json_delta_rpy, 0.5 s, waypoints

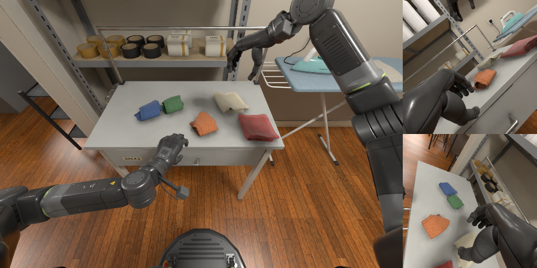R 575 -131 1112, 5 8 -100, 57 82 9, 56, tips 15 12 124, 21 82 125, 4 82 125, -12 83 121, -28 85 109. L 408 69 898, 53 -19 -83, -77 29 -56, 32, tips 15 -24 124, 21 -71 126, 4 -71 125, -13 -71 122, -28 -73 109. Base. Head 0 49. Camera 87 0 1386, 63 0 -77, 0 -100 0

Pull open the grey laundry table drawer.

{"right": {"position": {"x": 0.1, "y": 0.0, "z": 0.1}, "thumb": {"thumb_x": 0.0, "thumb_y": -0.1, "thumb_z": 0.0}, "index": {"index_x": 0.0, "index_y": -0.2, "index_z": 0.0}, "middle": {"middle_x": 0.0, "middle_y": 0.0, "middle_z": 0.4}, "little": {"little_x": 0.0, "little_y": -0.6, "little_z": -0.1}}, "left": {"position": {"x": 9.8, "y": 6.6, "z": -156.4}, "rotation": {"roll": -7.4, "pitch": -19.4, "yaw": 11.1}, "thumb": {"thumb_x": 0.1, "thumb_y": 0.3, "thumb_z": 0.1}, "index": {"index_x": 0.0, "index_y": 0.6, "index_z": -0.7}, "middle": {"middle_x": 0.0, "middle_y": 0.3, "middle_z": -0.1}, "ring": {"ring_x": 0.0, "ring_y": -0.1, "ring_z": 0.0}, "little": {"little_x": 0.1, "little_y": 0.1, "little_z": 0.0}}, "base": {"forward": 0.1, "left": 0.0, "turn_left": 0.0}}
